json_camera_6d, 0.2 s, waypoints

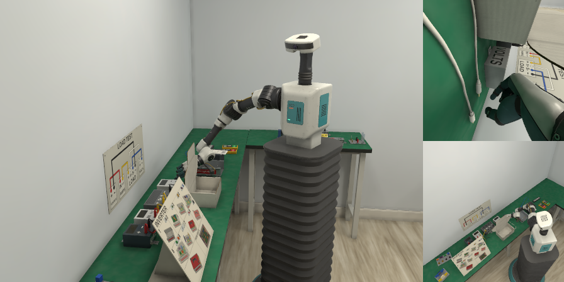R -200 211 2283, -81 47 35, -26 25 -93, 8, tips 15 30 124, 16 64 125, 6 43 74, -10 40 66, -22 39 60. Base. Camera 920, -1 -96 -30
{"arm": {"position": [-0.200, 0.211, 2.283], "rotation": [0.525, 0.847, 0.083, -0.255, 0.250, -0.934], "gripper": 0.008, "thumb": [0.015, 0.030, 0.124], "index": [0.016, 0.064, 0.125], "middle": [0.006, 0.043, 0.074], "ring": [-0.010, 0.040, 0.066], "little": [-0.022, 0.039, 0.060]}, "base": [0.000, 0.000, 0.000]}

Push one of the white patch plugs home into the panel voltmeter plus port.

{"arm": {"position": [-0.196, 0.227, 2.279], "rotation": [0.533, 0.842, 0.084, -0.239, 0.245, -0.940], "gripper": 0.008, "thumb": [0.015, 0.030, 0.124], "index": [0.015, 0.064, 0.126], "middle": [0.006, 0.044, 0.075], "ring": [-0.010, 0.040, 0.066], "little": [-0.021, 0.039, 0.059]}, "base": [0.000, 0.000, 0.000]}
